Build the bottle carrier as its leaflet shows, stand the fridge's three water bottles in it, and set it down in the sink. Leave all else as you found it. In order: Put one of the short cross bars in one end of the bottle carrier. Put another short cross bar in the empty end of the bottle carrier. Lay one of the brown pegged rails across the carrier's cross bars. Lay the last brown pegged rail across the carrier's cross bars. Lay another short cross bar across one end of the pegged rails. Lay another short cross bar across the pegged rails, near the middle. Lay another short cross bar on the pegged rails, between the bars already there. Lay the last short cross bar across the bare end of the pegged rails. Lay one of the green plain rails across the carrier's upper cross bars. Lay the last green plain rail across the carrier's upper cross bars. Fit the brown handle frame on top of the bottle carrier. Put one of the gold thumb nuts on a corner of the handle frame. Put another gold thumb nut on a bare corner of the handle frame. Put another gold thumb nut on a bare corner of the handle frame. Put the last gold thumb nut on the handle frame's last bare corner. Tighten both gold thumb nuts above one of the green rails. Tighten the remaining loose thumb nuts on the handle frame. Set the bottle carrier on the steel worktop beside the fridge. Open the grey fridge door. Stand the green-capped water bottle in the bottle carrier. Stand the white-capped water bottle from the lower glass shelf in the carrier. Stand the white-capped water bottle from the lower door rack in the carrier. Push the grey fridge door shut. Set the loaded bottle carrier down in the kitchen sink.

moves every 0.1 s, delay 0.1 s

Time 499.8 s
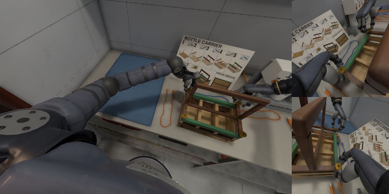C555 R628627330481596481428500570026t515526624i523566626m506567625r490540565l478539559e618581257 L565627352517596478421500439025t515473624i524433625m506433625r490460566l479461560e460595329 E525555

Rt500504500i500494499m500496500 L500500500500501500500i500504500m500505500
R501500499500501500500t500499500i500498499m500496500 Lt500501500i500504500m500501500
R500500499499502500500m500496500 L499500500500501500500i500505500
R500500499499504500500t500502500i500498500m501500500 L499500500500504500500t500497499i500501500m500503499
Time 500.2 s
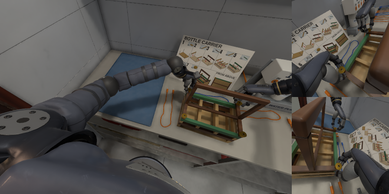C555 R628627330480596481429500571021t515528625i524564626m506563625r490540565l478539559e619582257 L565627352516596478420500440021t515473625i524437626m507436626r490460566l479461560e460595329 E525555

R501499499500511500500t501507499i499495499m500499499r500501500 L500500500501512500500t500492498i499502499m500505498r500500498l500500499
R501500498500521500500t501511497i499494498m500497498r500501498l501501498 L500500500500521500500t501489497i499505498m499507498r500500497l500500497
R501500497500534500500i499494498m500495498r500500497 L501500501500531500500t500488497i499506498l501500497
R501500497500543500500t502510497i499493498r500500497l501500497 L502500501500538500500r500500497
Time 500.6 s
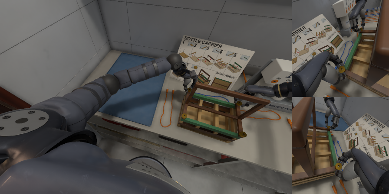C555 R628627330477596485447501585018t514530624i524563625m506563625r490541564l479539558e621586250 L564627352511596475409500459019t516470624i524437625m506437625r490460564l479461558e461593330 E525555

R500499497501546500500t502511497i499492498m500495498r500500497l500500498 L502500501500541500500r500500497l501499497
R500499497501545500500r500500497l500500498 L502500501500541500500r500500497
R499499497501541500500r500500497l500500498 L502500501500538500500r500500497l500500498
R499499498500538500500r500500497l500501498 L501500501500534500500r500500497l500500498
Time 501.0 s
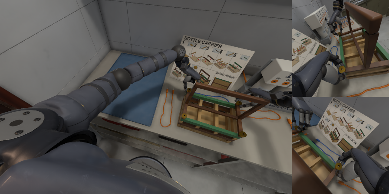C555 R628627329473596502510500600018t514530624i524563626m507563625r490540560l479540555e624594229 L565627353495596472401500516018t516471624i524437625m506438625r490460561l479460554e475586331 E525555

R499499499500527501500 L500500500501524500500
R499499500501513501500t504510498r500501498l500501498 L500500500501511500500
L499500501500503500500t498493498i499504499m501503498r499499498l500499499
hold
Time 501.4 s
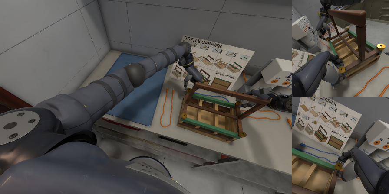C555 R627627329475596511540500592018t513530624i524563626m507563625r490541558l478541553e623596223 L565627353488596475410500543018t516471624i524437625m506438625r490460558l479460553e490577328 E525555

Rr499501499l500501499 Lr500499499l500499499
Lr500498499l500499499
hold
Rt505511497r500501499
R498499500500500500500
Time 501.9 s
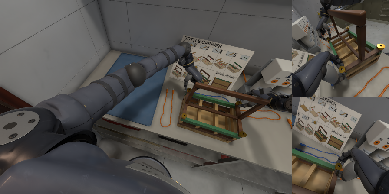C555 R628627329474596511540500592018t514530624i524563626m507562625r490542556l478542551e624596223 L565627353488596475410500543019t515471624i523437625m507437625r490457556l478458551e490577328 E525555

L499499501
hold
Lt498492498m499505499
Lt498490498i500505499
Rt503508498i499494498m499497499 Lt499493498i500504499m500504499
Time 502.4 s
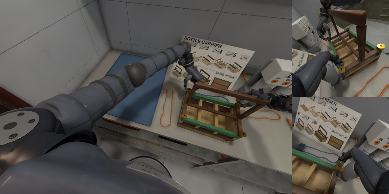C555 R627627329474596511540500592018t514530624i524563626m507562625r490542556l478542551e623596223 L565627353488596475410500543019t515471624i524437625m506437625r490457556l478458551e490577328 E525555

R499499501500499500500t501502500i500498500m500499500 L499500499500499500500t500498499i500501499m501501499
R499499501500496500500t500499500i500501500m500501500 L499500499500496500500t500501500i499499500m501499500
R500499501500491500500t500498500i500502500m501502500 L499500499500490500500t500502500i499497500m500497500
R500500501500483500500t500497500i500504500m500504500 L499500500500483500500t500503500i500496500m500497500
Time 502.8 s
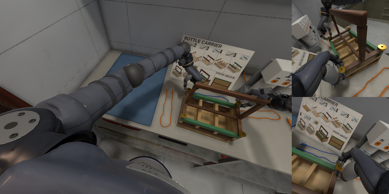C555 R627627329474596510536500593021t514528625i524564626m506563625r490542556l478542551e624596223 L565627353489596475408500539022t515472624i524435625m507436626r490457556l478458551e489578329 E525555

R500500502500470500500t500496500i500506500m500505500r500500501 L498500500500473500500t500504500i500496500m500496500
R500500502500459500500t501497500m500504500r500498503l500500503 L497500500500464500500t500502500i500497500r500501502l500501502
R500500503500453500500m500503500r500498506l501498505 L497500499500459499500t500501500m500498500r500503504l501503503e450520504
R499500503500452500500i499500500r500499504l501497504 L498500499500457499500r500502506l501502505
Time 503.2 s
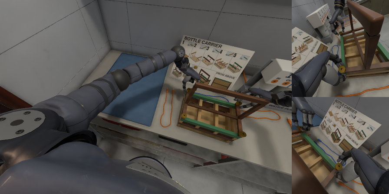C555 R628627330472596497490500599030t514524624i524570626m507568625r490541558l478542553e624593230 L564627353500596473400499497029t515475624i523431625m507431626r490458557l478459552e473587331 E525555

R499499502500454500500r500500502l501498504 L498499498500459499500m499499500r500501504l500501503
R500500502501457500500r500500502 L499499498499462499500l500500502
R500500501501469500500 L500499498499473499500r500500502l500500502
R500500500500486499500r500500502l500500502 L500500499500487500500r500500502
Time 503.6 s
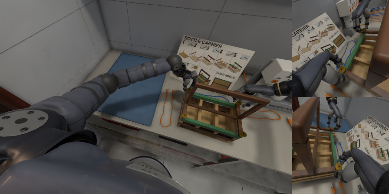C555 R627627330479596481432499573031t515524624i523569626m507569625r490540562l479539558e620584253 L564627352516596477417500444030t515476624i523431625m506430626r490460562l478461556e460592331 E525555

Rr500500502 Lr500500502l501500502
R501500498500500500500r500500502 Lr500500502
Rr500500502 Lr500500502l500500502
Ll500500501
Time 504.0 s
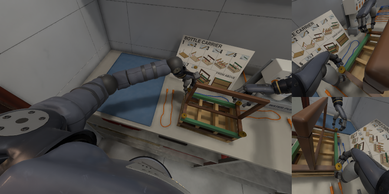C555 R627627330481596480427500568031t515524624i523569626m507569625r490540565l479539559e618580258 L564627352517596479421500439030t515476624i523431625m506430626r490460565l479461559e459593330 E525555

hold
hold
R501500500 L501500499
hold
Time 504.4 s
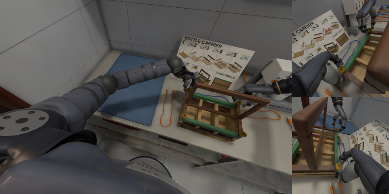C555 R628627330481596480427500569031t515524624i523569626m507569625r490540566l479539559e618580258 L564627352517596479421500439030t515476624i523431625m506430626r490460566l479461559e459593330 E525555

hold
hold
Rt500505500i500493499m500496500 L499499500t500496500i500505500m500506500
R499501500500501499500 L499499500499501500500
Rt500505500i500494500m500495500 Lt500496500i500505500m500506500
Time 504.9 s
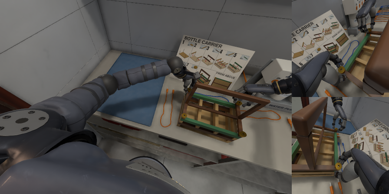C555 R628627330481596480427500569026t515526624i524566625m507567625r490540566l479539559e618580258 L564627352517596478421500439025t515474624i523433625m506433626r490460566l479461559e459593330 E525555

R500500499500501500500t500505500i500501500m500495500 L500500500500501500500t500496500i500505500m500501499
R501499499500501500500t500499500m500495500 L500500499i501500500m500500499
R500500499500503500500t500501500i500497500m499500500 L500500499500503500500t500499500i500501500m500503499
R500500499500510500500t501505499i499493499m500498499r500500499 L500500500500510500500t501495499i499503499m500506499r500500499l500500499
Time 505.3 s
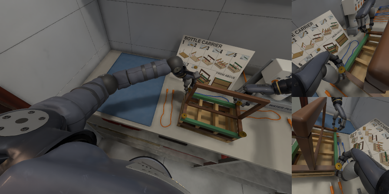C555 R628627330481596480429500570022t515528625i524566626m507564626r490540566l479539559e619581257 L564627352516596478420500440021t515471624i524436626m506434625r490460566l479461559e459593330 E525555

R501500498500519500500t501509497m500497498r500500497l501500497 L501500501500518500500t501494498i499505498m500507498r500500497l501500497
R502501497500531500500t501507498i499496499m500498499 L501500500500529500500t500492498i499506498
R502501497500542500500t502507498i499495498m500498499r500500497 L501500500500537500500t499491498r500500497l501499497
R501500496500547500500t502507498i499494498m500497499r500500497l500500497 L501499500500541500500m500506499r500500497
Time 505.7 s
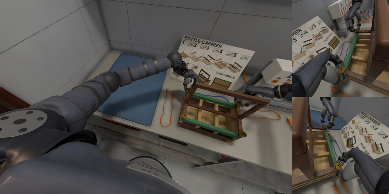C555 R628627330476596487457501590018t514531624i524564626m506563625r490540563l479539557e622587246 L565627352508596474405500469018t516470624i524437625m506437625r490460563l479461557e462590331 E525555

R499500496501547500500t502508498i499493498 L502499500500542500500t499490497i499506499m500506498r500500497l500500498
R499499497501543500500t502509498i499492498m500496499r500500497l501501498 L502500500500539500500t499490497m500507498r500500497l500500498
R498499498501539500500t503509498r500501497l501501498 L501500500500535500500l500500498
R498499499500530500500l500501498 L501500500500527500500t499489497r500499497l500499498
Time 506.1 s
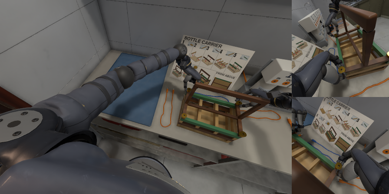C555 R628627329474596505520500598017t513531624i524564626m506563625r490540560l479540554e625594226 L565627352492596473403500526018t516470624i523438625m506437625r490460560l479460554e478583331 E525555

R499500500500516501500r500501498e500500494 L500500500501514499500t499491497i500504498m500505498l500499498
R499500500 Lt499492498i500503499m500504499
Rt505509498r499501498l500501499 L499500501500500500500m500503499r499499499l500499499
hold
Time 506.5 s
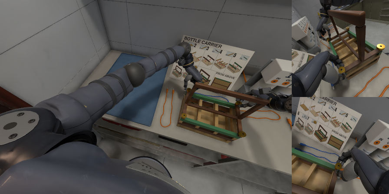C555 R628627329475596511540500592017t513531624i524564626m507562625r490541557l479540552e625595222 L565628352489596475410501543018t516471624i524438625m506437626r490459557l478459552e490577329 E525555

Lr500498499
hold
R499500501500499500500t503505499i499496499m500498499r500501500 L499500500501499500500t499495499i500501500m500502499r500499500
R499500502501498500500t500501500i500499500m500499500r501500500 L499500500500498500500t500499500i500501500m500501500r500501500
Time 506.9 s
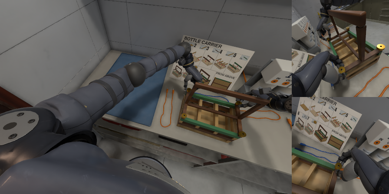C555 R628627329475596510540500592017t513531624i524564626m507562625r490542556l478541551e625595222 L565627352488596475410500543019t516471624i524438625m506437626r490457556l478458551e490576329 E525555

R499500502501495500500t500499500i500501500m500502500r500499500 L499500500500494500500t500501500i500499500m500499500
R500500502500489500500t500498500i500503500m500503500r500499500 L499500500500489500500t500503500i500497500m500498500
R500501502500479500500t500497500i500504500m500504500 L498500500500481500500t500504500i500496500m500496500
R500501502500467500500t501496500i500505500m500505500r500500502l500499502 L497500501500469500500t500504500i500494500m500494500r500501502l500501501
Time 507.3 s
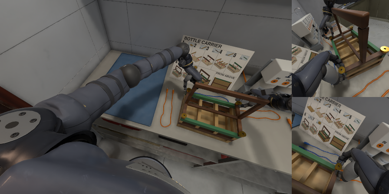C555 R627627330474596508528500596022t513528624i524566626m507565625r490541557l478541551e625594224 L565627352491596474405500532023t515473624i524436626m506435626r490458556l478458551e485580330 E525555

R501501502500457500500t501495500m500504500r500500504 L497501500500461500500t500502500r500501504l501502503
R500500503500453500500t501495500r500499503l500498505 L498500499500458500500m500498500l501502505e454516503
R499499503500452500500t501498500r500499506l500499503 L499499499499458499500m500500499r500501506l500500504
R499499502500455500500 L499499498499460499500l500500502
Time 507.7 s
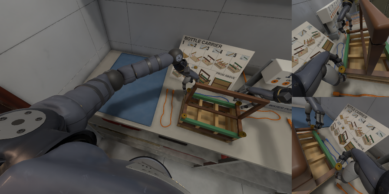C555 R628628330474596490467501595032t515523624i524570626m507569625r490540560l478539555e624590236 L564627352506596474403499476031t515476624i524431626m506430626r490459560l479461555e466588332 E525555

R499500502501460500500t500501500r500500504l501500502 L498500497499463499500r500500504l500500502
R500500500501474499500 L499499499500476499500
R500500499500490499500r500500502 Ll500500502
Rr500500501l500500502 L501499500r500500501
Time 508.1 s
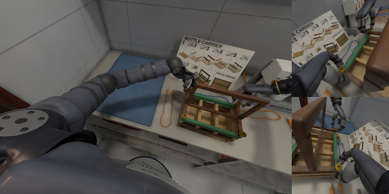C555 R628627330481596480428500569031t515524624i524570626m507569625r490540565l479539558e619581256 L564627352518596478421501438031t515476624i524430626m506430625r490460565l478461558e459592330 E525555

R501500500500500500500
R501500500 Ll501500501
hold
Rt500502500i499495499m500497500 Lt500496500i500504500m500503500
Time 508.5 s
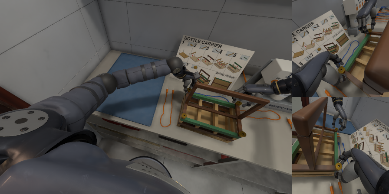C555 R627627330481596480427500569031t515524624i524570626m507569625r490540566l479539559e618580258 L564627352517596478421500438031t515476624i524430626m506430625r490460566l479461559e458592331 E525555

R500500500t500504500i499493499m500495500 L500500500500500501500t500495500i500506500m500504500
R501500500500501500500i500494500 Lt500495500i500506500m500504500
Rt500504500i500496500m500495500 L500501499500501501500t500495500i500506500m500504500
R500500500500501500500t500503500i500501500m500495500 Lt500496500i500501500m500504500
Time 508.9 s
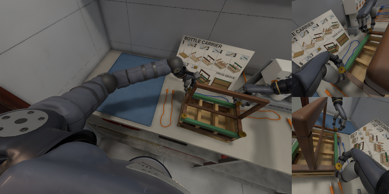C555 R628627330481596480428500569023t515527624i524565626m507565625r490540566l479539559e619580257 L564627352517596478421500438022t515472625i524436626m506434625r490460566l479460559e459592331 E525555

R500500500500502500500t500503500m499500500 L500500500500501500500t500501500m500502500
R500500499500503500500i499496499m500499499 L500500500500502500500t500496499i499505499
R500500499500509500500t501507498i499494499m500497498r500500497l500500498 L500500500500509500500t500492497i499508498m500503498r500500497l500500498
R501500499500517500500t500503499i500495499m500497499l501500497 L500500500500518500500i499507498
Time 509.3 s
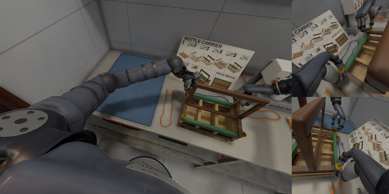C555 R627627330480596481431500572021t515529624i524565625m506564625r490540566l479539559e619581256 L564627352516596478419499441020t515471625i524436626m506436625r490460566l479460559e459591331 E525555

R502501497500530499500t501505498r500500497 L501500501500528500500t500492498r500500497l500500497
R502501496500541499500t501506499r500500497l501501498 L502500501500537500500t500491498m500503499r500500497
R501500496500546500500t502507499i499495499r500500497l500500498 L502500501500541500500t500490498i498507498m500504499l501500498
R500500496500547501500t502507499i498494499m500497499r500500497l500500498 L502500501499542500500r500500497l501499498
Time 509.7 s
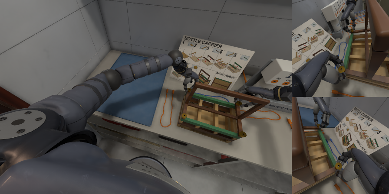C555 R628628330475596491471501596018t514530624i525565626m506563625r490540562l479540556e624589240 L565628352504596473402499481018t516470624i525437626m506436624r491460562l479460556e464588332 E525555

R499500497501544501500t503507498i498493498m500496498r500500497l500500498 L502500501499539500500t500490497l500499498
R498500498501540500500t503507498i498492498l500501498e498512474 L502500500500536500500r499500497l500500498
R499499498501532500500t503509498i499491498m500495499r500501498l500501498 L501500500501528499500l500500498
R499500499501517501500l500501498 L500500500500515499500
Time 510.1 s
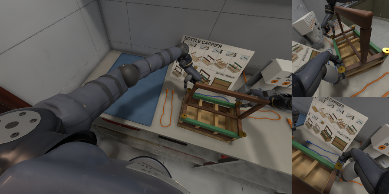C555 R628627329475596508532500595017t514531624i524564626m506562624r490540559l479540553e625594224 L565628352489596474406499535018t516470624i524438626m506437624r490460559l479460553e483580331 E525555

Rt503508498i499492498m500496499r500501498 L500500500500505500500t500489497r500499498l500499498
R499500501500501500500t503506499i499493498m500497499r499501499l500501499
Rt504506499r499501499
R499500500t504507498r500502499 Lr500498499l500499499
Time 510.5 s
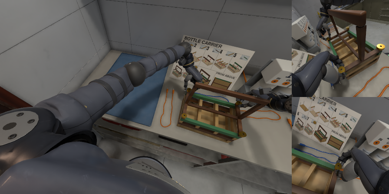C555 R628627329475596512540499591017t514530624i524563626m506561625r490541557l478541551e624596222 L565628352488596475410500543018t516470624i524438626m506437624r490459557l478459551e490576329 E525555

Rt502505499i499496499m500498499r500501500 L499500500500499500500t500493498i499504499m500502499r500499500
R499500501499498500500t500501500i500499500m500499500r500499500 L499500500500498500500t500499500i500501500m500501500r500501500l500500501
R499500502499495500500t500499500i500501500m500501500 L499500500500495500500t500501500i500499500m500499500l500501501
R500500502500489500500t500497500i500503500m500503500 L499500500500490500500t500502500i500498500m500497500
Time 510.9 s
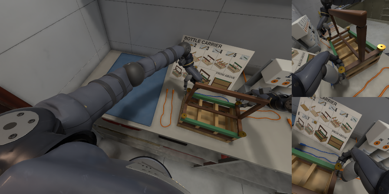C555 R628627329475596510539500592019t513529624i525564626m506561625r490542557l478542551e624595223 L565627352488596475409499541019t516471624i524437626m506436625r490459556l478458551e489577329 E525555

R500501502500480500500t500497500i500504500m500504500 L498500500500482500500t500503500i500496500m500496500
R500501502500468500500t500495500i500507500m500507500r500500502l500499501 L498500500501471500500t500504500i500496500m500496500
R500501502500458500500t500495500i499504499r500499504l500498504 L498500501500463500500t500503500i500495500m500498500r500500502l501500501e450519507
R501501502500451500500t500495500l500499503 L497500500500458500500r500499504l501502503
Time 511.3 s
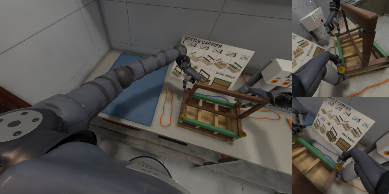C555 R628628330473596500504501600029t514525624i525570626m506568625r490541558l478541552e625593227 L565627352496596473400499509028t515475624i524433626m506432624r490460556l478459552e477583332 E525555

R500500503500450500500r500500506l501499505 L498500499500458499500m500499501r500500505l501502506
R499499503500454500500t501501500r500500504l501499504 L499499498500462499500
R498499502500459500500i500499500r500500504l501499504 L499499498499466499500r500499504
R499499501500468500500 L499499498500472500500r500499503l500500502
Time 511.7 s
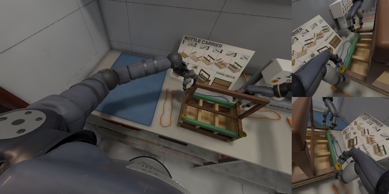C555 R628627330478596483439501579033t515523624i524570625m507570625r490540564l479539558e622586248 L564627352512596476411499454030t515476624i524430626m506431625r490460562l479461557e461588333 E525555

R500500500500483500500r500500502 L500500499500485500500i500501500r500500502
L500500500500495500500r500500502l500500502
hold
R501500499 Lr500501501
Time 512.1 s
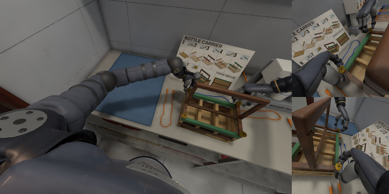C555 R627627330482596478423500564031t515524624i524569625m507570625r490540566l479539559e617578261 L564627352517596479422500437030t515476624i524431626m506431625r490459565l478461559e458590332 E525555

R501500499500500500500
Rt500501500i500498500m500498500 Lt500498500i500504500m500503500
Rt500504500i500496500m500495500 L500499500t500495500i500507500m500505500
Ri500496500 L500499500500501499500i500507500m500505500
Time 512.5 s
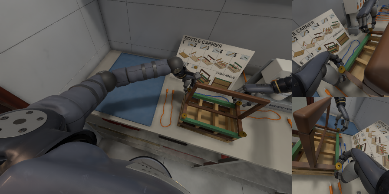C555 R628627330482596478423500564029t515524624i524568625m506568625r490540566l479539559e617578261 L564627352517596479422500437027t515475624i524433626m506432625r490460566l478461560e458590332 E525555

R500499500501501500500t500504500i500496500m500495500 L500499500t500496500i500507499m500505500
Rt500503500i500498500m500495500 L500500500500501500500t500501500i500502499m500506500
R500500499500502500500t500503500i500501500m500495500 Lt500498499i499504499m500501499
Rt500499500i500499500m500499499 L500500499500502500500t500493498i499505498m500502498r500499499l500500499
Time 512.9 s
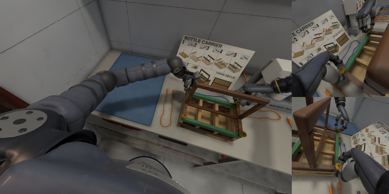C555 R628627330482596479424500565022t515528624i524565625m507564626r490540566l479539559e617579260 L565627352517596478421500438021t515473625i525437626m506437626r490460566l478461560e458590332 E525555

R501500499500508500500t500504499i499496499m500497498r500500499e507505486 L500499500500509500500t501489497i499507498m500503497r500500497l501500497
R501500498500517500500t501508498i499495499m499495498r500500497l500500497 L500499501500517500500t500492499i499506499m500503499
R501500497500529500500t501507498m500497499l501500497 L501499501500526500500t500492498r500500497l501499497
R502500496500541500500t501507499m500496499r500500497 L502499501500535500500t500491498i498507498m500504499r500500497l501500497
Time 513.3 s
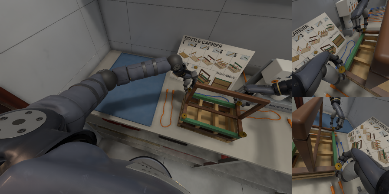C555 R628627330479596482436500577020t515529624i524564625m506563625r490540564l479539558e620582254 L565627352513596476412500453019t516471624i524438626m506437625r491460563l479461557e459588332 E525555

R502500496500547500500t502508498i499495499m500495498r500500497l501501497 L502500501500540500500t500489497i498508497l500500498
R501500496500548500500t502509498r500500497 L502500501500541500500r500500497l500500498
R499500496501545500500i499494498r500500497l500500498e504513456 L502500500500539500500l500500498
R498500497501541500500r500500497l500500498e493521471 L502500500500535500500r499499497l500499498
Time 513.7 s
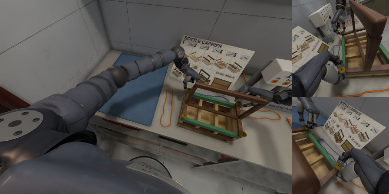C555 R628627329473596498497501600019t515530624i524565626m506563625r490540560l479540554e626590232 L565627353497596472400500508018t516471624i524438626m506438625r491460559l479461554e471584333 E525555

R499500498501537500500e483530485 L501500500500531499500l500499498
R500500499501525500500r500501498l500501498 L500499500500520499500t500491498i499507498m500503499
L500499500501508500500t499493498i499506498m500501499r500499499l500499499
R500500500 Lr500498499
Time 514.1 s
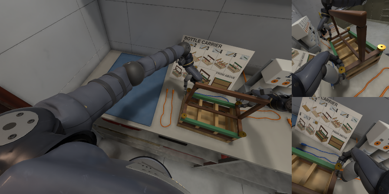C555 R628627329475596511539499592019t514530624i524564625m506563625r490540558l479540552e621599223 L565627353489596474410501543019t516471624i524438626m506438625r490459557l479460552e489576329 E525555

Rr499501499l500501499 Ll500499499
L499500500500500500500t500491498m500502500
Lt500492498
R500500501t501505499i500497499m500497499 Lt500496499i500503499m500501500
R500500501500498500500t500501500i500499500m500499500 L499500500500498500500t500499500i500501500m500500499
